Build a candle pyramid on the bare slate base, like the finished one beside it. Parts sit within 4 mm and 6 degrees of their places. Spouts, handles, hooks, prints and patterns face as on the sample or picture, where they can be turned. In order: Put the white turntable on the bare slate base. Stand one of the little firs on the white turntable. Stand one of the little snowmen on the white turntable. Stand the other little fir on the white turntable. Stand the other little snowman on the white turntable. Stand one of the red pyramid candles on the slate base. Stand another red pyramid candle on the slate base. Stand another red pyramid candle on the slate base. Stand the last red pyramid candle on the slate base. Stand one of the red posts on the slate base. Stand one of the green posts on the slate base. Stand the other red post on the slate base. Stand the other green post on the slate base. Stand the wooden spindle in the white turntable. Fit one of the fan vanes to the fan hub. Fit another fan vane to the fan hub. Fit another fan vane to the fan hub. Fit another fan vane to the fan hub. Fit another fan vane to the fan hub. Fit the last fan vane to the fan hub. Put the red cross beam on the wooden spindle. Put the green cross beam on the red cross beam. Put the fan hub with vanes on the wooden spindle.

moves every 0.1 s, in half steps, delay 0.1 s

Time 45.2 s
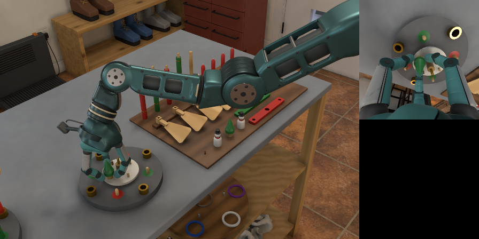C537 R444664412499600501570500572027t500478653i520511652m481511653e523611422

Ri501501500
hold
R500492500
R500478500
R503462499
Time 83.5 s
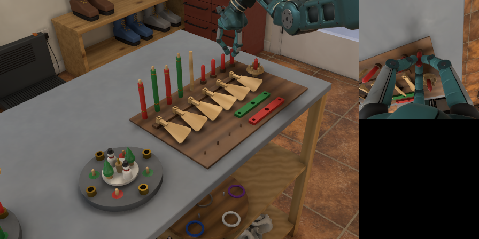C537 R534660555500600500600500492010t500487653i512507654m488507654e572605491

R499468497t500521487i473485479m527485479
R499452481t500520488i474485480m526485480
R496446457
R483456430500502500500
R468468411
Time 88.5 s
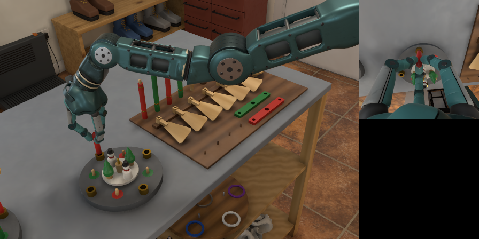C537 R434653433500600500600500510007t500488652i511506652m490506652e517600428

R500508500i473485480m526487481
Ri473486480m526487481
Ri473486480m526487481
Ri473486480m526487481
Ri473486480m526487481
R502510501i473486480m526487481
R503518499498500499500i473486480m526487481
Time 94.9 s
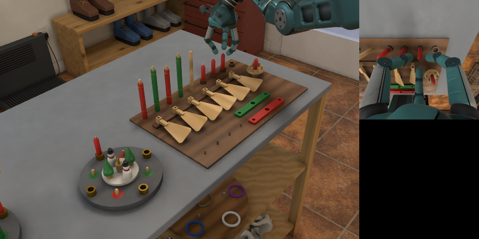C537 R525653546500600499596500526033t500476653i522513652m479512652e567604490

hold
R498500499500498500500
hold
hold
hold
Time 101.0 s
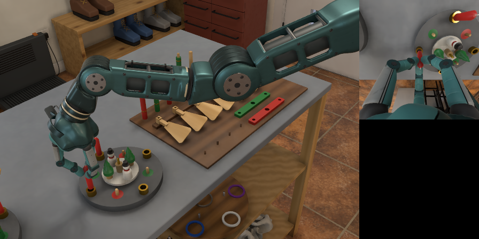C537 R435653402500600500596500527007t500491651i512507651m489507651e517600412

Ri475488483m526487482
Ri475488482m526487481
Ri475488482m526487481
R498502499501500498500i475488482m526487481
R496504498i475488483m526488482
R496506498501500498500i475488483m526488482
R498508499i475488482m526488481
R500508500i474488482m526488481
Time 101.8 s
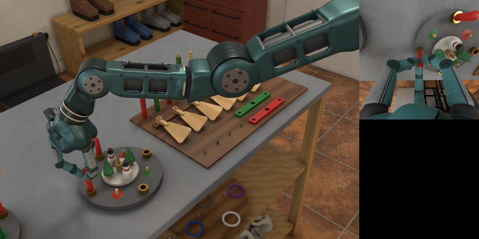C537 R434654402501600501596498527007t500491651i512507651m489507651e516597412

R500510500i474488482m526488481
R500508500i474488483m526488482
Ri474488483m526488482
Ri474488483m526488482
Ri474488483m526488482
Ri474488482m526488482
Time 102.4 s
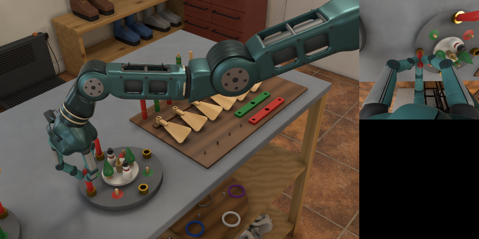C537 R434655402501600501596499527007t500491651i512507651m489506651e516597412

R502512501i474488482m526488482
R502520501i474488483m526488482
R504524500i474488483m526488482
R503526499499500497500i474488483m526488482
R502522501i474488483m526488482
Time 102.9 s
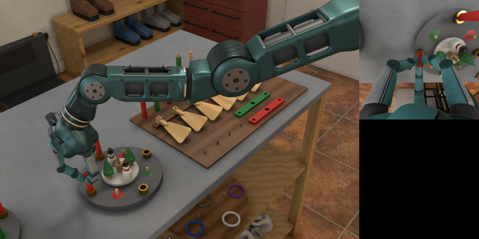C537 R434657402501600501596499527007t500491651i512507651m489506651e516597412

R502514501501500498500t500517490i474488483m526488482
R502508501i474488482m526488482
R503504499500500500500i474488482m526488482
R500502500i474488483m526488482
Ri474488483m526488482
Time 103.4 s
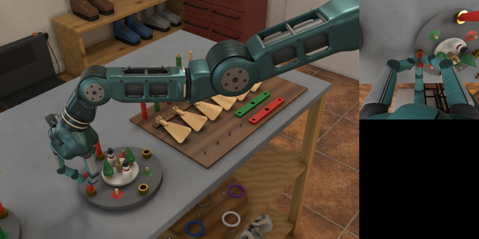C537 R434658402501600501596499527007t500491651i512507651m489506651e516597412

Ri474488482m526488482
Ri474489482m526488482
Ri474489482m526488482
Ri474489483m526488482
Rt500513492i480491487m520491487
Rt500505498i493497497m507497497
Rt500499500i501500500m499500500
Rt500499500
Rt500498500i501501500m499501500
Rt500498500i501501500m499501500
Rt500493500i505503500m495503500
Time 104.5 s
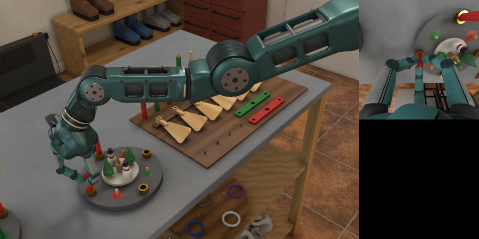C537 R434658402501600501596499527011t500489652i513508652m487508652e516597412

Rt500488500i510506500m491505500
Ri508505500
Ri504502500m496502500
R500496500
R500484500
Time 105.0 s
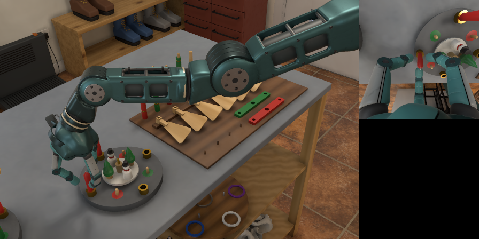C537 R434658402501600501596499527033t500476652i522513652m479512652e516597412

R502468501i499500501m500500501
R508454511
R515450524500498500500
R533456549
R549466574500496500500
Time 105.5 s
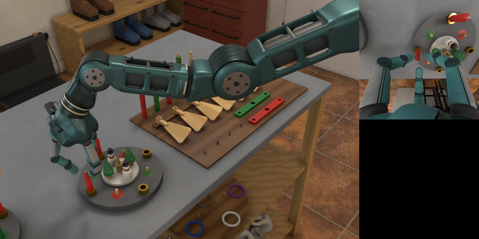C537 R435649404501600501596499527033t500476652i522512653m479512653e517600413

R559476585499494497500
R562478589499494497500
R562480589
R562484589501498498500
R559486590501498498500
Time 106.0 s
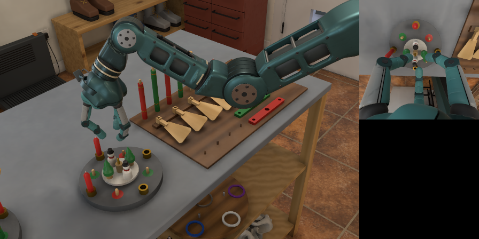C537 R450642426500600500595499531032t500476652i521512653m479512653e525614426

R561486591
R561486591
R559488590
R559490590
R558488592
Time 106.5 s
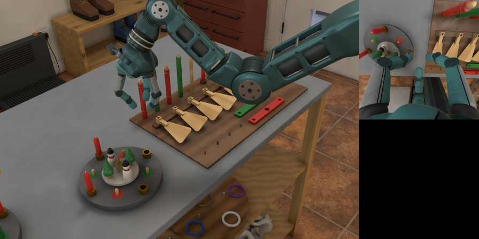C537 R467638450501600501595499532032t500476652i521512653m479512653e533620439

R558490592500502500500
R558492592
R558492592498502499500
R558492592498504499500
R556494591500504500500
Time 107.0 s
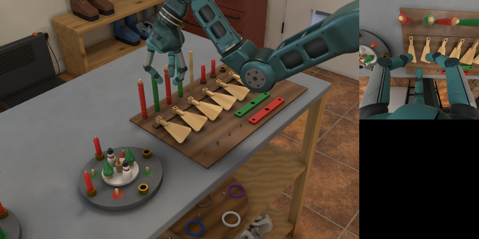C537 R481635472500600500595500531032t500476652i521512653m479512653e541622454

R555496592501504498500
R555498592
R554500594500502500500
R553504593502504501500
R551508592
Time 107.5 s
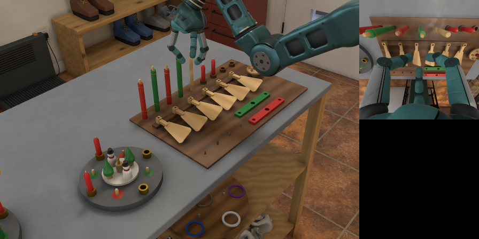C537 R498634499500600500596500528032t500476652i521512653m479512653e550619468

R550512594500502500500
R547516595
R544528593
R539542589
R528560571502498501500
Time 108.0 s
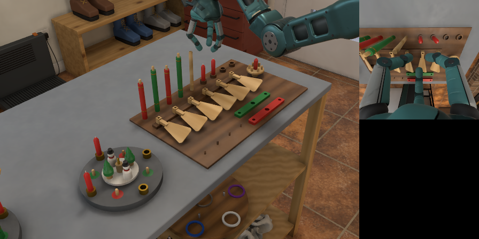C537 R511639525500600499597500526032t500476652i521512653m479512653e558612480

R516570551
R507564526
R502546510
R499524502
hold
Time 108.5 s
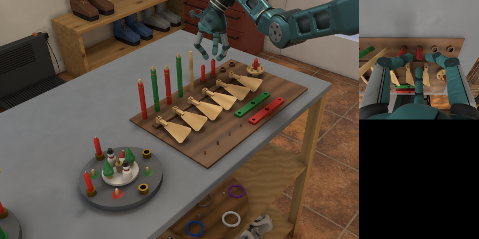C537 R516653537500600499596500527032t500476652i521512653m479512653e562610484

hold
hold
hold
R498514499t500504501i495497500m505497500
R500526500
R501526498t500505500i495497499m505497499
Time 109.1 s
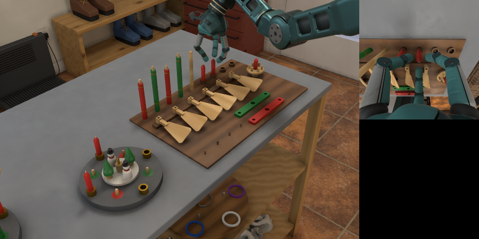C537 R516655537500600500596500527032t500476652i521512653m479512653e562611484

R500518500t500506500i495497500m505497500
Rt500506500i495497500m505497500
Rt500505500
Rt500506500i495497500m505497500
Rt500506500i495497500m505497500
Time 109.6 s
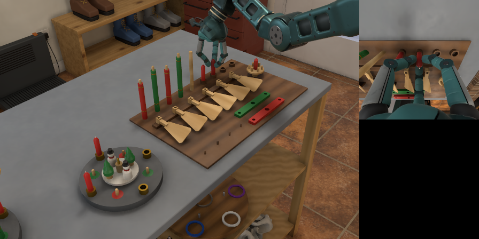C537 R516660537500600500596500527013t500485653i513508653m487508653e563612483

Rt500504498i495497497m505497497
R500498500t500511493i485491490m515491490
R500486500t500518488i476486482m524486482
R502470496t500521487i474485480m526485480
R506460480500502500500t500520488
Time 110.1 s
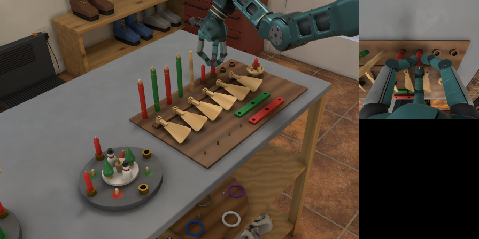C537 R516660537500600500596500527009t500488652i511506653m489506652e563611483

R509460457500504500500
R503468429500504500500
R496478410498506499500
R484488401
R476492399498504499500
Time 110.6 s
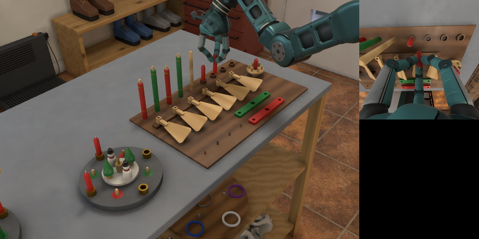C537 R516650523500600500597500523007t500489652i511506652m490506652e563621475

R468496402
R464496404
R462496405500498500500
R459498406
R454500408498498499500
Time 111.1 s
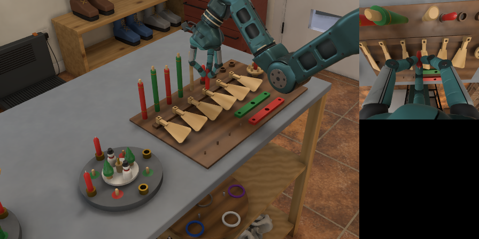C537 R508648497500600501597500522007t500489652i511506652m490506652e559631460

R451500409498496499500
R450500410
R449500412500496500500
R446500413
R446502413499496502500
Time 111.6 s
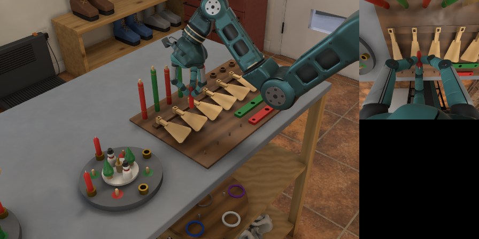C537 R495648472500600500597500525007t500489652i511506652m490506652e553634448

R444502414
R443502416
R441502419500498500500
R438504420
R440506425
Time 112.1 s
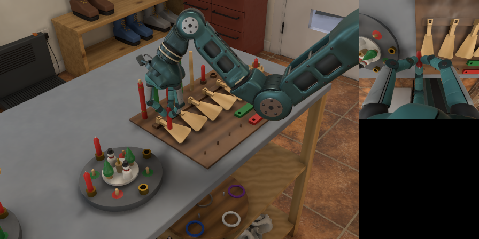C537 R481649451500600500596500527007t500489652i511506652m490506652e545632437

R444508434499502502500
R457510453
R472512472
R486510488
hold
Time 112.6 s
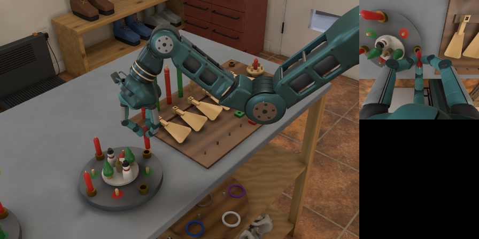C537 R466652434500600500596500527007t500489652i511506652m490506652e538628429

R500502500
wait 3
Rt500519489m525487482
hold
hold
R499502502501500498500
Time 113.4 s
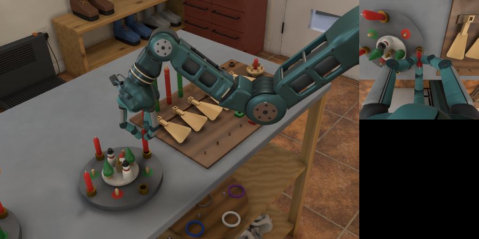C537 R465652433500600500596500527007t500489652i511506652m489506652e538629429

R499504502500500496500m525487482
R498502499500500496500m525487482
R500502500501500498500m525487482
R500504500m525487482
R500506500m525487482
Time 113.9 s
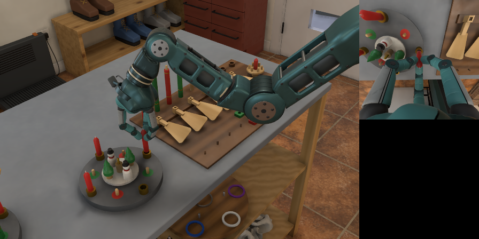C537 R465653434502600500596498527007t500489652i511506652m489506652e537628429

R500508500m525487482
R500510500m526487482
Rm526487482
Rm526487482
Rm526487482
Ri474485481m526487482
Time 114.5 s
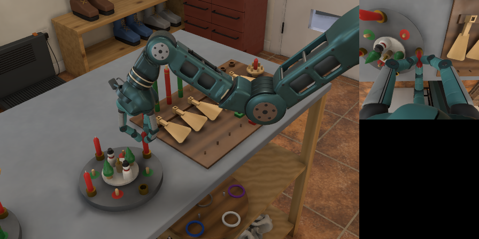C537 R465655434502600501596498527007t500489652i511506652m490506652e538628428

R500504500m526487482
R500510500m526487482
R502518501m526487482
R502524501499500497500m526487482
R503524499m526487482
R502518501m526487482
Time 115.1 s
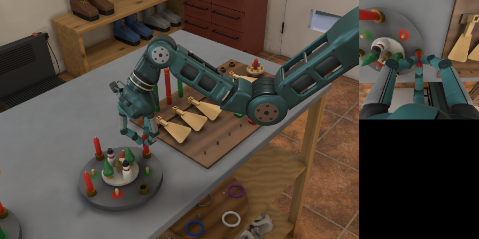C537 R465658434503600500596497527007t500489652i511506652m490506652e539629428

Rm526487482
R500506500i474486481m526487482
R500502500500500500500m526487482
R500500500m526487482
Ri474486480m526487481
Ri474486480m526487481
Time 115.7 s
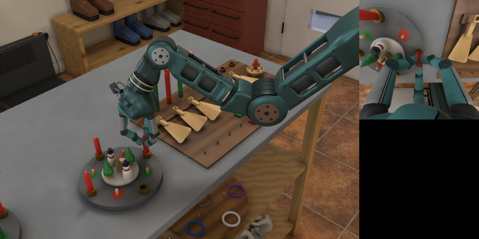C537 R465658434502600500596498527007t500489652i511506652m489506652e539629428

Rm526487482
Rm526487482
Rm526487482
Rt500514492i480489486m520490487
Rt500505497i493496496m507496496
Rt500499500i501500500m499500500
Rt500499500
Rt500499500i501501500m499501500
Rt500498500i501501500m498501500
Rt500494500i505503500m495503500
Rt500489500i509505500m491505500
Rt500491500
Ri505503500m495503500
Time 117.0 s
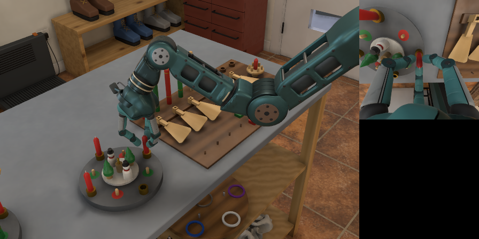C537 R465658434502600500596498527022t500480652i517510652m483510652e539629428

hold
hold
R500498500
R500484500
R499468502
R497456514
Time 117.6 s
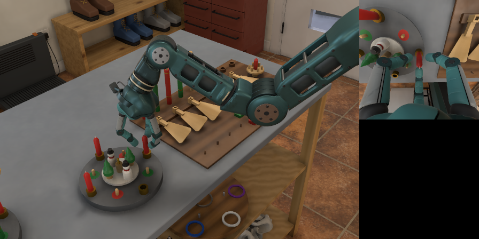C537 R465657434502600500596498527033t500475652i522513652m479512652e539629428

R496452534
R501452562500502500500
R507452585
R513452595
R519452596
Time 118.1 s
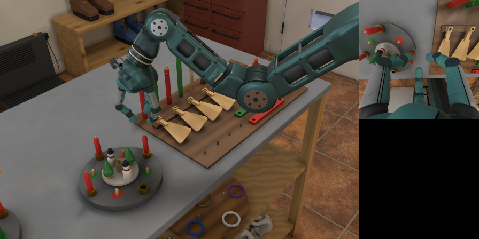C537 R465644446502600500597498526033t500475652i522513652m479512652e534623436

R525454594
R528456594
R532458594
R534458595499500502500
R538460595
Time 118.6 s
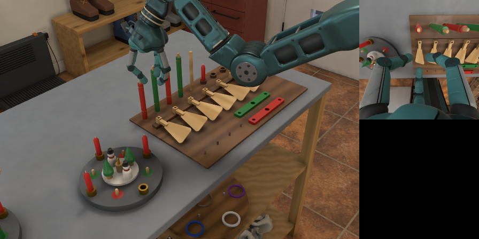C537 R471633469502600500597498526033t500475652i522513652m479512652e534615452

R541462594
R544466593
R545470594
R548478593502498501500
R553486593
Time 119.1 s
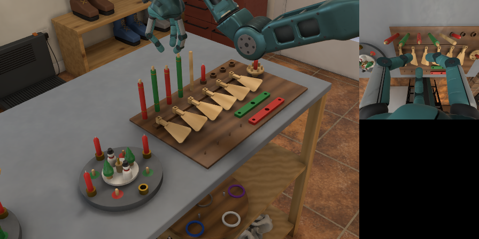C537 R482623494501600500597499526033t500475652i522513652m479512652e539606468

R556500591
R556514586
R557538575499500502500
R553560562
R542584545
